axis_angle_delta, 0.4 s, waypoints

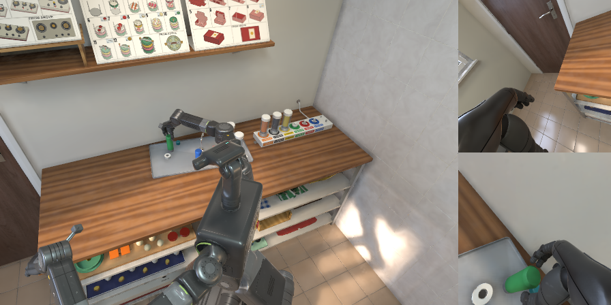R 577 -615 944, -1 0 -100, 85 -52 -1, 52, tips 15 13 124, 24 80 126, 7 80 125, -10 40 66, -21 39 59. L 511 338 1109, 0 0 -100, -100 0 0, 96, tips 15 12 123, 21 -106 124, 4 -106 125, -13 -107 122, -28 -104 102. Base. Camera -137 583 2064, 19 -71 -68, -95 -30 4

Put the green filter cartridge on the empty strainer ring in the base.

right position: 0.0 0.0 -0.8; rotation: -0.41 -0.88 0.25 0.1; gripper: 5.2; thumb: 0.0 0.0 0.0; index: 0.0 0.0 0.0; middle: 0.0 0.0 0.0; ring: 0.0 0.0 0.0; little: 0.0 0.0 -0.1
left position: 0.0 0.0 0.0; rotation: -0.22 -0.98 -0.01 0.1
base: 0.0 0.0 0.0
